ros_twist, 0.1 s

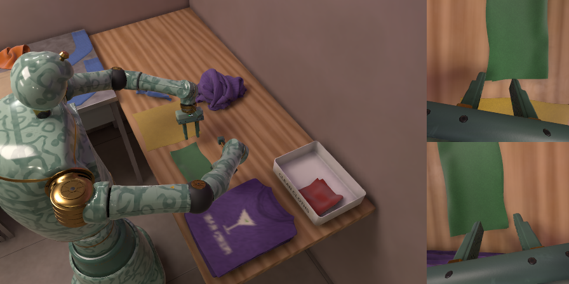R 538 -102 863, -13 33 -93, 98 17 -8, 50. L 522 134 860, -13 -34 -93, -98 16 8, 40. Base. Camera 192 -804 1984, 27 58 -77, 89 -45 -3

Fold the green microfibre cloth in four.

right_twist: {linear: {x: -0.008, y: 0.007, z: 0.075}, angular: {x: 0.01, y: -0.32, z: 0.00}}
right_gripper: {position: 0.050}
left_twist: {linear: {x: 0.019, y: 0.020, z: 0.088}, angular: {x: 0.01, y: -0.28, z: -0.01}}
left_gripper: {position: 0.040}
cmd_vel: {linear: {x: 0.000, y: 0.000}, angular: {z: 0.00}}
